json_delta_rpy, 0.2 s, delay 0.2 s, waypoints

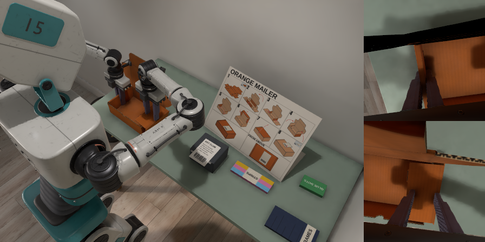R 441 13 85, -1 4 -100, 0 -100 -4, 44. L 439 230 22, -2 0 -100, 1 -100 0, 9. Base. Camera -126 -686 1062, 48 44 -76, 67 -74 -1

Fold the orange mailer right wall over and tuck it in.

{"right": {"position": {"x": 2.0, "y": 0.4, "z": -3.5}, "rotation": {"roll": 1.4, "pitch": -0.1, "yaw": -0.1}}, "left": {"position": {"x": 1.7, "y": 0.8, "z": -0.4}, "rotation": {"roll": -0.6, "pitch": 0.0, "yaw": -0.5}, "grip": 0.00}, "base": {"forward": -0.2, "left": 0.2, "turn_left": 0.0}}
